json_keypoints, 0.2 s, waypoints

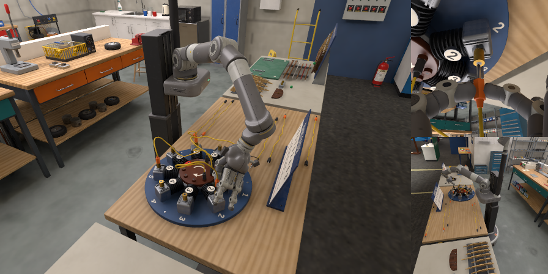R 415 -630 990, -44 -29 -85, 48 -88 5, 8, tips 0 -17 158, 30 105 172, 0 15 161, -30 95 176. Base. Camera 571 -1275 1644, -25 79 -56, 96 29 0
{"arm": {"points": [468.7, -595.1, 1091.5, 408.5, -617.3, 989.0, 422.2, -642.1, 990.4], "thumb": [0.0, -16.9, 157.7], "index": [30.3, 105.4, 172.0], "middle": [0.0, 14.7, 160.9], "ring": [-30.3, 94.7, 176.0]}, "base": [0.0, 0.0, 0.000]}

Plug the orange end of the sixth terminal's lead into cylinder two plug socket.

{"arm": {"points": [468.6, -593.9, 1085.0, 410.8, -620.9, 982.9, 420.4, -638.4, 984.0], "thumb": [0.0, 6.3, 142.3], "index": [30.3, 109.1, 169.5], "middle": [0.0, -24.3, 125.9], "ring": [-30.3, 95.4, 176.0]}}
